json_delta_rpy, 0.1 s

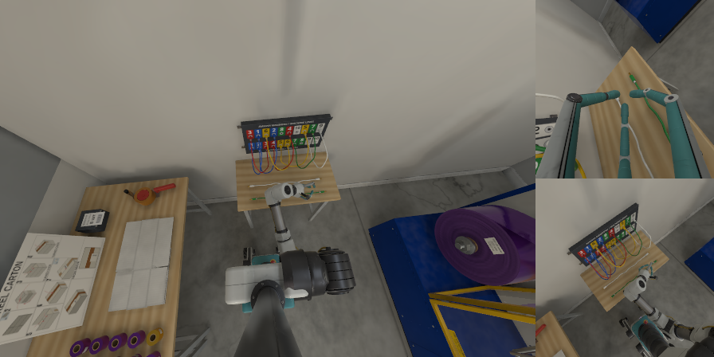R 463 -314 109, 27 -71 -65, -19 62 -76, 21, tips 0 -17 199, 15 9 199, -15 9 200. Base. Camera 43 -9 1136, 45 -4 -89, -9 -100 0

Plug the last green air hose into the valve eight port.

{"arm": {"position": {"x": 1.4, "y": -7.1, "z": -14.9}, "rotation": {"roll": 0.5, "pitch": 0.6, "yaw": -1.2}}}
